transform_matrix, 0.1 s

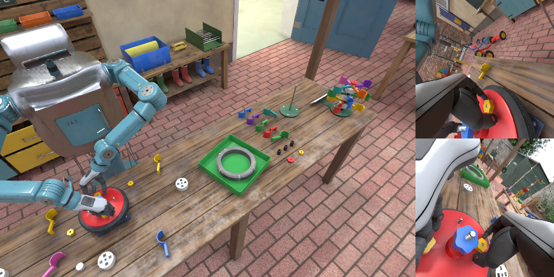R 572 -81 104, 0 0 -100, 58 81 0, 23, tips 14 21 124, 15 73 125, 6 44 72. L 466 -80 104, 33 -8 -94, 25 97 1, 23, tips 15 -21 124, 15 -73 125, 6 -44 73. Base. Camera 1160 55 946, -59 37 -72, 57 82 -4
right matrix: -0.812 0.583 -0.004 0.572 0.583 0.812 -0.002 -0.081 0.002 -0.004 -1.000 0.104; gripper: 0.023; thumb: 0.014 0.021 0.124; index: 0.015 0.073 0.125; middle: 0.006 0.044 0.072
left matrix: -0.910 0.251 0.331 0.466 0.238 0.968 -0.078 -0.080 -0.340 0.008 -0.940 0.104; gripper: 0.023; thumb: 0.015 -0.021 0.124; index: 0.015 -0.073 0.125; middle: 0.006 -0.044 0.073
base: 0.000 0.000 0.000

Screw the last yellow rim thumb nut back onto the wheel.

right matrix: -0.812 0.583 -0.004 0.572 0.583 0.812 -0.002 -0.081 0.002 -0.004 -1.000 0.105; gripper: 0.022; thumb: 0.015 0.022 0.124; middle: 0.007 0.043 0.074
left matrix: -0.910 0.250 0.331 0.466 0.238 0.968 -0.078 -0.080 -0.340 0.008 -0.941 0.106; gripper: 0.022; middle: 0.006 -0.044 0.074
